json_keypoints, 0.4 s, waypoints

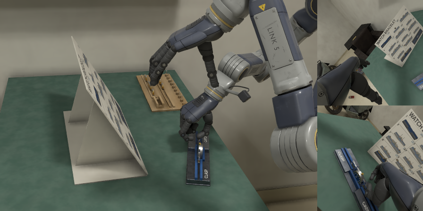R 422 46 41, 2 -3 -100, 82 57 0, 3, tips 17 34 107, 18 60 107, 6 43 74, -10 40 66, -21 39 60. L 437 322 341, 0 0 -100, -100 0 0, 96, tips 15 12 123, 21 -106 124, 4 -106 125, -13 -107 122, -28 -104 102. Base. Camera 370 1132 676, 13 -89 -44, -99 -16 3
{"right": {"points": [419.9, 50.0, 160.7, 412.9, 39.6, 40.8, 431.8, 52.7, 40.8], "thumb": [17.4, 33.6, 106.7], "index": [18.1, 59.9, 107.4], "middle": [6.5, 43.2, 73.7], "ring": [-9.9, 40.1, 65.6], "little": [-21.3, 39.0, 59.5]}, "left": {"points": [437.0, 321.9, 461.4, 379.3, 321.7, 341.3, 495.3, 321.7, 341.5], "thumb": [15.0, 12.0, 123.1], "index": [21.1, -105.7, 124.2], "middle": [4.0, -106.2, 125.3], "ring": [-12.5, -106.9, 121.5], "little": [-28.1, -104.4, 102.2]}, "base": [0.0, 0.0, 0.000]}

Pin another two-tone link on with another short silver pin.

{"right": {"points": [428.0, 20.1, 183.4, 420.3, 10.1, 63.5, 439.9, 21.9, 63.5], "thumb": [17.3, 33.7, 106.5], "index": [17.9, 59.7, 107.3], "middle": [6.4, 43.4, 73.6], "ring": [-9.9, 40.0, 65.6], "little": [-20.7, 38.9, 59.7]}, "left": {"points": [437.0, 321.9, 461.3, 379.2, 321.7, 341.2, 495.2, 321.7, 341.4]}, "base": [0.1, 0.0, 0.000]}
